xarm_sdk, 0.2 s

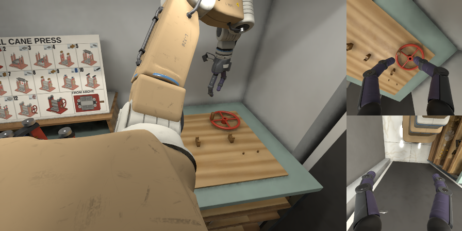R 347 -215 298, 0 0 -100, 0 100 0, 126, tips 0 -74 146, 0 74 147. L 328 644 174, 0 8 -100, 79 62 5, 41, tips 0 29 146, 0 -29 146. Base. Head 80 36. Camera 47 90 479, 14 79 -59, 99 -17 0
right.set_servo_cartesian([347.3, -215.3, 298.1, 179.9, 0.0, 180.0])
right.set_gripper_position(850)
right.move_thumb(0.0, -74.4, 146.1)
right.move_index(0.0, 73.7, 146.7)
left.set_servo_cartesian([328.0, 643.9, 173.7, 177.1, -3.4, 128.3])
left.set_gripper_position(279)
left.move_thumb(0.0, 29.1, 145.6)
left.move_index(0.0, -28.9, 146.3)
base.move(0.0, 0.0, 0.0)
head.move(80.1, 36.2)

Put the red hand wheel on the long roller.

right.set_servo_cartesian([347.3, -216.0, 298.0, 179.9, -0.1, 180.0])
left.set_servo_cartesian([328.1, 643.4, 174.1, 177.1, -3.3, 128.3])
left.set_gripper_position(280)
left.move_thumb(0.0, 28.7, 145.6)
left.move_index(0.0, -29.0, 146.3)
base.move(0.0, 0.9, -0.1)
